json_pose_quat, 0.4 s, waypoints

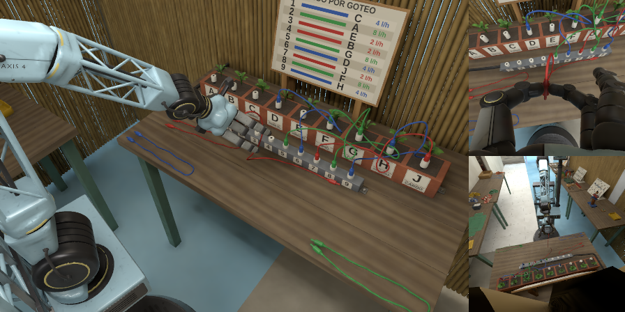R 625 46 250, 67 7 -74, 1 -100 -8, 6, tips 0 -17 158, 30 95 176, 0 12 160, -30 94 176. Base. Camera 120 -594 953, 42 56 -72, 76 -65 -6
{"arm": {"position": [0.625, 0.046, 0.250], "rotation": [0.040, -0.933, 0.011, -0.358], "gripper": 0.006, "thumb": [0.000, -0.017, 0.158], "index": [0.030, 0.095, 0.176], "middle": [0.000, 0.012, 0.160], "ring": [-0.030, 0.094, 0.176]}, "base": [0.000, 0.000, 0.000]}

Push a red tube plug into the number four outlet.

{"arm": {"position": [0.629, 0.046, 0.246], "rotation": [0.036, -0.928, 0.013, -0.371], "gripper": 0.000, "thumb": [0.000, -0.008, 0.153], "middle": [0.000, -0.004, 0.151]}}
